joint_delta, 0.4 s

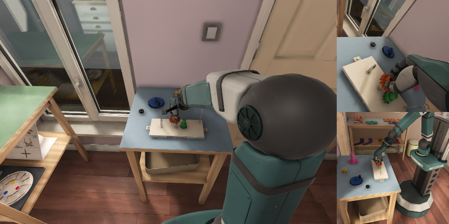R joints -5 7 124 12 0, 542 57 889, 1 0 -100, 100 9 1, 12, tips 16 32 124, 22 58 125, 4 58 125. Torso joints 480. Camera 20 161 1436, 71 -10 -70, -14 -99 0

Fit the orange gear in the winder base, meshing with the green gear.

R501499515490500489t501515496i499491497m501494498
